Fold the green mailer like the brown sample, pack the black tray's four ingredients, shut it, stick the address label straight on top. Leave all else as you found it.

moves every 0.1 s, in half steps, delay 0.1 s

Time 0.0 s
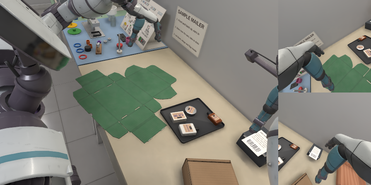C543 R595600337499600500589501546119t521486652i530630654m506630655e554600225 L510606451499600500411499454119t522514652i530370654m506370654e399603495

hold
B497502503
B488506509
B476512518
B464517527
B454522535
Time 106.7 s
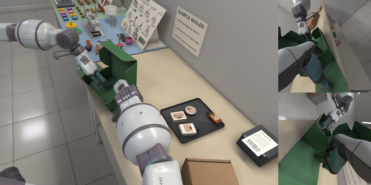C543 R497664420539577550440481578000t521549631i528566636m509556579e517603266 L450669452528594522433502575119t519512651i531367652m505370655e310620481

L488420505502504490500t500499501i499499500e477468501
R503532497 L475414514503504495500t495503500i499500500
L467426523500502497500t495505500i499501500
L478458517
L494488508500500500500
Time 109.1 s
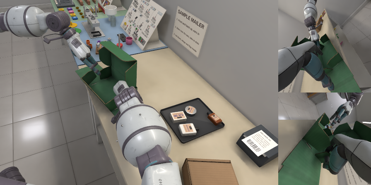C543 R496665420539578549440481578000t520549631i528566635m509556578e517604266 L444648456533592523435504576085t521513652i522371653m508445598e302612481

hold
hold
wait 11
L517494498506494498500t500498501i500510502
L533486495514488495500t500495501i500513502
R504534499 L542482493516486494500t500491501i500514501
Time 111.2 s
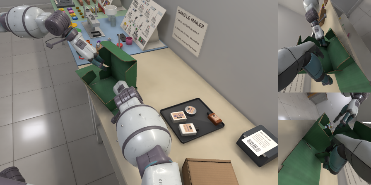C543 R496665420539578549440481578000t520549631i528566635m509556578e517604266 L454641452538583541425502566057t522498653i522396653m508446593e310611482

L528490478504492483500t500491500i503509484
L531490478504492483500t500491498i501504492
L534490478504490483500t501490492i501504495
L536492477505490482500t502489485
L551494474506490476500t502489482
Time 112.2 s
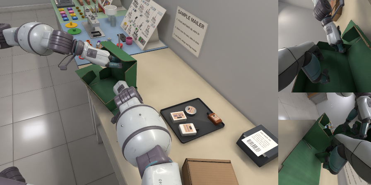C543 R496665420539578549440481578000t520549631i528566635m509556578e517604266 L479634440555564554419525553023t524473637i525414634m508446591e331626481

L565496531486500515500t501499498i500498500m500500501
L566504538482500521500
L565510541480500526500t500502499
L562518544480500526500i499497501e564462494
L561532542479500524500e559474491
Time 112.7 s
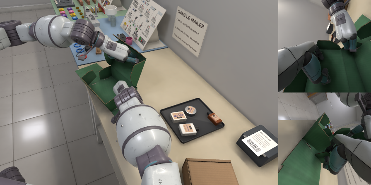C543 R496665420539578549440481578000t520549631i528566635m509556578e517604266 L495634448545577546415519550024t524474633i525412634m508445593e347619480

L558544542482500521500i499497501e556490488
L546558540485500519500i499497501e545504487
L532562536488500513500
L519548528494498508500
L509528519498500504500i499498501
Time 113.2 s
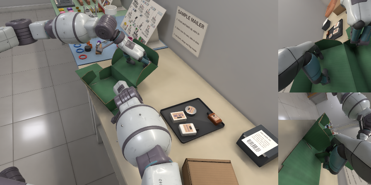C543 R496665420539578549440481578000t520549631i528566635m509556578e517604266 L507645457529590532413511548026t524474633i525409635m508445593e360617477

L494490508501504502500
L479458500501506502500i500500501
L465446488503506503500
L453452477504508505500i500502500e469468514
L440466465501508504500e459474514
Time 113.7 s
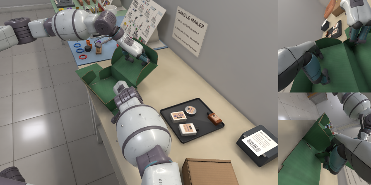C543 R496665420539578549440481578000t520549631i528566635m509556578e517604266 L502640458528591532414509551027t524474633i524408636m508445593e358614478

L433480466500508506500e451484514
L456492480
Li500501499
hold
hold
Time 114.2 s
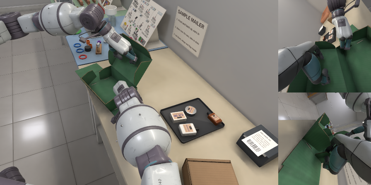C543 R496665420539577549440481578000t520549631i528566635m509556578e517604266 L489634451528591531417506556026t524474633i525409636m508445593e349611481

hold
hold
R504534499499498498500 L464510483498500504500
R504534499500496497500 L426518467497498505500
R504534499502496496500 L410520462495498504500e426506509
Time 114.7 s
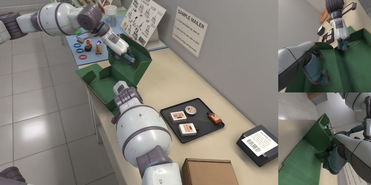C543 R496665420539577550439481577000t520549631i528566635m509557578e517604266 L484636448526592531417505555026t524474633i525410635m508445593e347611481

R504534499502496496500 L410522462494498505500e427502508
R504532499502496496500 L412524460494498505500e427502505
R504532499502494496500 L412524460494498505500e428504502
R504532499502494496500 L413520462494498505500e431500500
R503532500502496496500 L412520460494500508500e432500498
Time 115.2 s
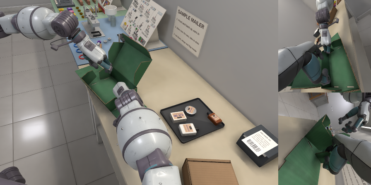C543 R496665420540573555435480574000t520548631i528566635m509557578e517604264 L459640437523593528416505553026t524474633i525410635m508445593e327612483

R503532500502496496500 L413524462494500508500e432500496
R504532499502494496500 L422530465494498505500e432502493
R506530500502494496500 L442544474495498504500
R506530500502494496500 L466562485
R506530500502494496500 L486578493
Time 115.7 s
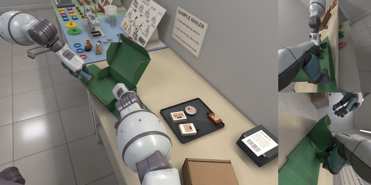C543 R496665420540570559432480570000t520548631i528566635m509557578e516604263 L439649427519595524415504552026t524474633i525410635m508445593e309613482

R506530500502496496500 L499578498
R504530502502496496500 L512552511
R504530502505494493500 L524526521
R504530502509496486500e495542488 L534510526e521498503
R504530502514498480500e489572481 L532506528
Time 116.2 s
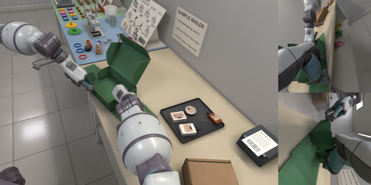C543 R496665420542564565427481566000t520548632i528566635m509557578e516607261 L441661430519595524415504552026t524474633i525411635m508446593e308620480

R504528502517498477500 L521508518i500499501
R503528500517500480500 L511508509
R503526500514500482500 Li499497501
R503528500511498485500
R503528500511498485500 Li498496501
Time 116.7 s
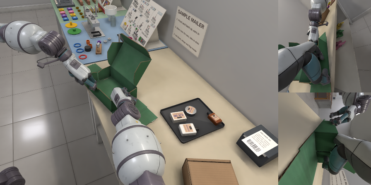C543 R496665420549552570426483565000t522547633i528565635m509556578e513619257 L443661432520595524415504553025t524474633i526412635m508446593e309619481

hold
L507508505
Li498496501
L504506502
R503532503 L488494486
R503536503 L476476473500496503500i498496501m500501499
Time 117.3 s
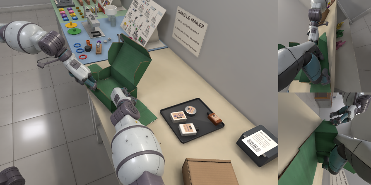C543 R496665420550552569426483565000t522547633i528565635m509556578e513619257 L443661432520595524415504553026t524474633i525411635m508445593e309619481

L479442479i500500499
L489418502497502503500i500502499
L497422542491510505500
L499442578487520506500
L498458600483524507500i500501500e472478498
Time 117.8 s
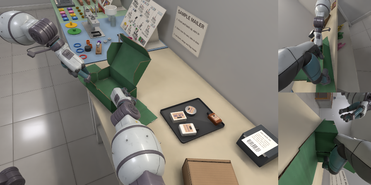C543 R496665419549552570426484565000t521547633i528565635m509556578e513618257 L438646431518596521416504555026t524474633i525409635m508446592e306613481

R504504505500500500500 L506510492502496499500e503502500
R507506508503500500500 L513530448509486498500m500499501
hold
L500496500
hold
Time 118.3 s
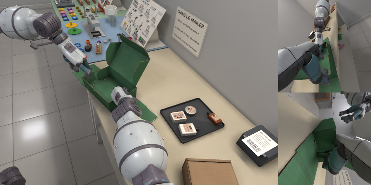C543 R496665419547557567426483566000t521547632i528565635m509556578e514614258 L439644434518597518418504557026t524474633i525410635m508445593e305612481

hold
hold
hold
R504514502506498492500
R504518502509496489500
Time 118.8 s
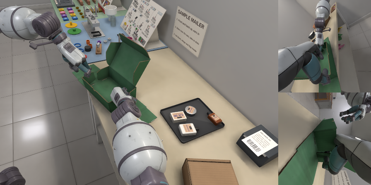C543 R496665419547556568426484565000t521547633i528565635m509556578e514615258 L438644434518597519418504557026t524474633i525410635m508445593e305612481

R504522499509494489500
R504526499511494488500
R504526502
hold
hold
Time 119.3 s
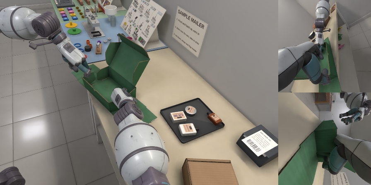C543 R496665419545554571423483562000t521547633i528565635m509556578e514612257 L438644434518597519418504557026t524474633i525410635m508445593e305612481

R501528504506498492500 L499538496503494500500
R501528504503498495500 L495574488504488499500
R502528506505500493500 L494586487504486499500
L498576491504488499500
L508548503
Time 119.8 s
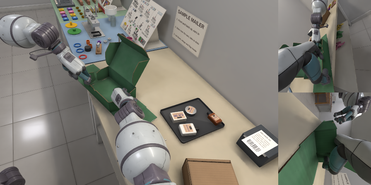C543 R496665419544555571423483561000t521547632i528565635m509557578e515610258 L437656432517596522414503551026t524474633i525410635m508445593e303617480

L519522515502498499500
R503528503509500489500 L517508517e510496502
R503528503512500487500
R503526503511500488500 Lm500501499
R504526505
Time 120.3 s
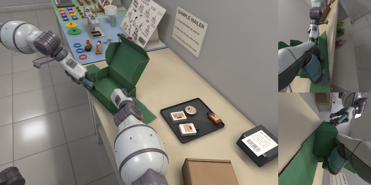C543 R496665419545552573422483561000t521547633i528565635m509557578e514614257 L439661433518595524413504549026t524474633i525411635m509445593e304619480

Li499498500
hold
L501504504
R504530505 L488490492
R504532505511500488500 L473470481
L472440493500500503500
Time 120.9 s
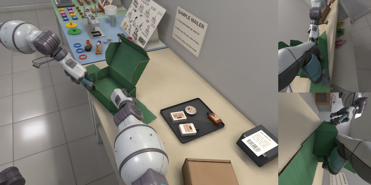C543 R496665419545552572422483561000t521547632i528565635m509557578e514614257 L436659432518595524413504549026t524474633i525409635m509446593e302618480

L483418515497504503500i500501500
R505506503500500500500 L505504503500500500500
hold
hold
hold
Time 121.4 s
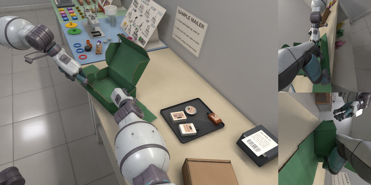C543 R496665419544556571423483562000t521547633i528565635m509556578e515611258 L434655431518595525413504549026t524474633i525410635m509446592e301617480

hold
hold
hold
hold
R503514500502500496500 L507530496498498501500
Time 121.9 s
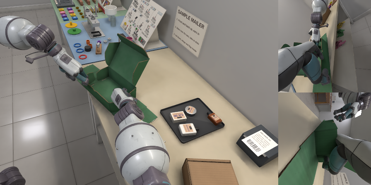C543 R496665419544554571423482561000t521547633i528565635m509556578e514612257 L434654431518595525413504549026t524474633i525410635m509446592e301616480

R503518500502498496500 L514554495498498504500
R503520500 L522546507e520516501
L523520517
R501520502508500491500 L515508514m500499501
R501520502512500487500
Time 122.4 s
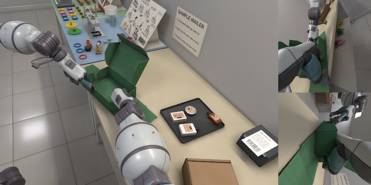C543 R496665419544554572422483560000t521547633i528565635m509556578e515611258 L438661432517596524412503548026t524474633i525410635m509446592e304619480

R503520500509500489500
hold
hold
L486490491m499499501
R501522502 L473468481
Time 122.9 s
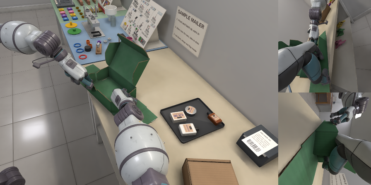C543 R496665419545552572422483560000t521547633i528565635m509556578e514613257 L438661432517596524413504549026t524474633i525410635m509446592e304620480

L475436493498500501500
L482418516497504503500
L496426546491514505500m501500500
L507444571486522505500
L511458589481524506500
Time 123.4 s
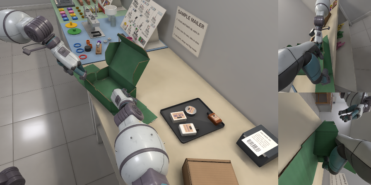C543 R496665419545552573422483560000t521547633i528565635m509556578e514613257 L433645434516596521415503552026t524474633i525410635m508445593e300613480

L508472594481524506500e501494502
L500498591486522505500
L488522590490516504500
L479542588491512502500
L472554586494508502500e478512493
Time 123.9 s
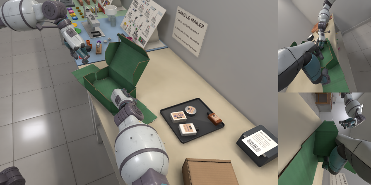C543 R496665419545552573422483560000t521547633i528565635m509556578e514613257 L432641457516599503427509568026t524474633i525410635m509445593e298612480

L470562585497508503500e478510493
L473564582494506502500e486518493
L487574567487506503500e509528498
L501586550483506505500e524534500
L508584527486504505500e524534500
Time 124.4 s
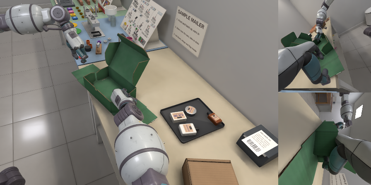C543 R496665419545552573422483560000t521547633i528565635m509556578e514613257 L425659479514599492433516572026t524474633i525410635m509445593e297620478

L509572511491500502500e517528498
L507550502
L506528500
L504514499
hold
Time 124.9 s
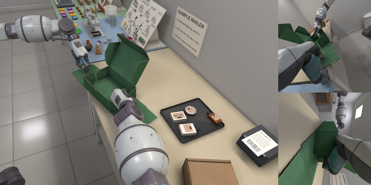C543 R496665419545552573422483560000t521547633i528565635m509556578e514613257 L426673481513598486433519572026t524474633i525410635m509445593e299624478

hold
hold
hold
L506506492t501500501
L511504485
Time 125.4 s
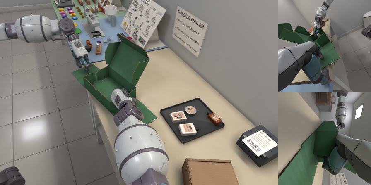C543 R496665419545552573422483560000t521547633i528565635m509556578e514613257 L426673481513598487433518572026t524474632i525410635m509445593e299624478

L512504484t501500502
L512502487
L508500493
L506498498
L503498500
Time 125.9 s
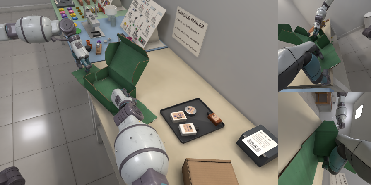C543 R496665419545552573422483560000t521547633i528565635m509556578e514613257 L428672478513598486433519572027t524475635i525410635m509445593e300624478

L500500503t500498499
L498502504
L498504507
L501508504t500499499
L503510500t500500499
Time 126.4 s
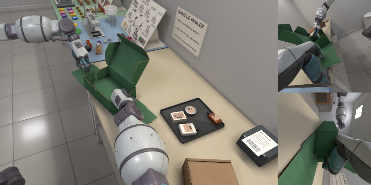C543 R496665419545552573422483560000t521547633i528565635m509556578e514613257 L427672479513598486433519572026t524474634i525410635m509445593e299625478

L507508496
L510504494
L512496489504500505500
L515486487507500508500
L517468485e512480508
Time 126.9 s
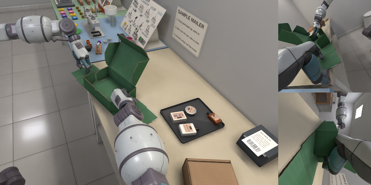C543 R496665419545552572422483560000t521547633i528565635m509556578e514613257 L428671478510599489433515572028t525476634i525410635m509445593e301624478

L518456484499500498500
L521454482489500491500t499496498
L523460480481500485500
L526468475477500480500
L529478472476500479500t499496499
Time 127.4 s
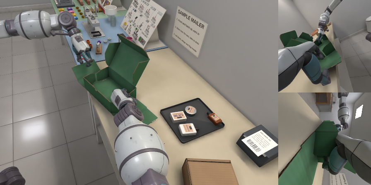C543 R496665418545552572422483560000t521547633i528565635m509556578e514613256 L433658473520596479435529570026t524474632i525410635m509445593e301623478

L532488469479500482500
L529500472484500488500e505518496
L515518481493500495500t500499501e502508499
L502538490503500503500
L500554497507500505500
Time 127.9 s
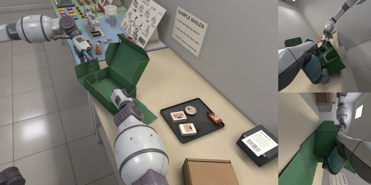C543 R496665418545552573422483560000t521547633i528565635m509556578e514613256 L438659466527591470438541567025t524473633i525410635m509445593e302627478

L503554500
L507526496493500495500t500500501
L510492494485500489500
L511468491489500491500
L514456488499500498500t500499500e505482506
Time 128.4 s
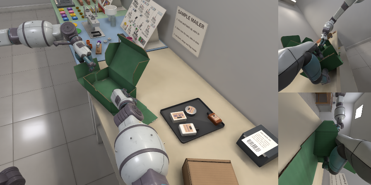C543 R496665419545552573422483560000t521547633i528565635m509556578e514613256 L438664465531589467439545565026t524474634i525410635m509445593e301631477

L524450479509500508500m500501499e522466513
L533450468517500517500e539460517
L541458462521500521500e554458519
L544470456524500524500t500497498
L545480455524500524500m499501500
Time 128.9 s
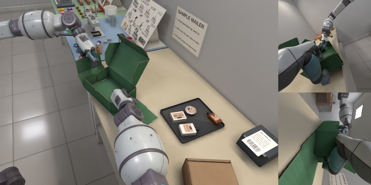C543 R496665419545552573422483560000t521547633i528565635m509556578e514613256 L445650458517597482434525571027t524475634i525410635m509445592e312620481

L545488455523500523500
L538496464519500518500
L526500478512500511500t501498500
L501496504499500498500e493492501
L478490530485500486500m501501501
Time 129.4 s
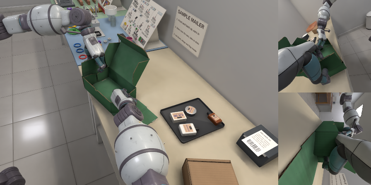C543 R496665418545552573422483560000t521547633i528565635m509556578e514613256 L452648450503600496432505573025t524474633i525410635m508446593e325615483

L458492550477500477500
L448502559473500476500t500499500
L443508566475500477500
L442510567479500482500t500501500m500499500e429516485
L452490558491500492500
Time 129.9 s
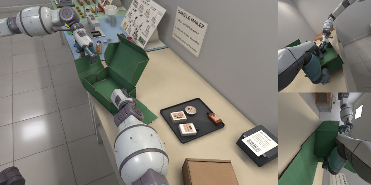C543 R496665419545552573422483560000t521547633i528565635m509556578e514613256 L439647464523594476436533569024t525473633i525410635m509447593e307621480

L463470546501500504500t499501500
L460474548511500512500
L451494556515500517500
L451514556517500517500e480478499
L458526550516500515500e483480499
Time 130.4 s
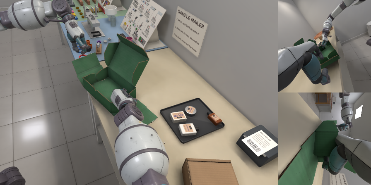C543 R496665419545552573422483560000t521547633i528565635m509556578e514613257 L426643478517597481434526570025t524473633i525410635m509446593e298617479

L474530534509500511500
L487528519
L495518510
hold
hold
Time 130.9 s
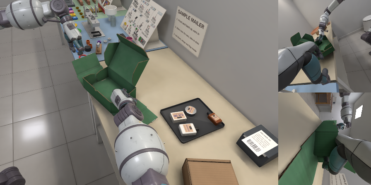C543 R496665419545552573422483560000t521547633i528565635m509556578e514613256 L420649485512598487433518572025t524473633i525410635m509446593e295615478

hold
Lt500501502i499498503
Lt501507510i498491512
Lt501521518i497476518
Lt501531517i498470514
Lt498531508i500476505
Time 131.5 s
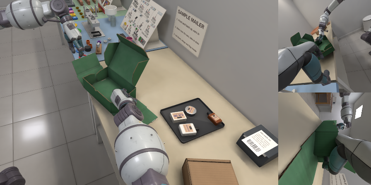C543 R496665419545552573422483560000t521547633i528565635m509556578e514613257 L420649485512598487433518572040t525482644i522397648m509446593e295615478

Lt497518501
Li500494499
Lt499503499i500496499
Lt499502499
Lt502490501i509497500m499504494
